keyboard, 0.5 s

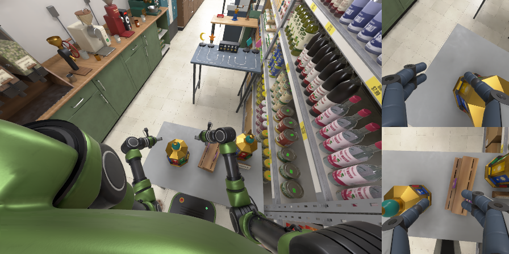R 91 714 367, 2 94 33, 99 2 -12, 59, tips 0 -39 146, 12 38 147, -12 37 147. L -263 795 406, -8 85 52, 98 -2 20, 69, tips 0 44 145, 12 -43 147, -12 -43 146. Base. Camera 1006, 0 84 54, 100 0 0

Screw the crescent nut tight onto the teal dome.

R> d88 f63 s2 i10 q5
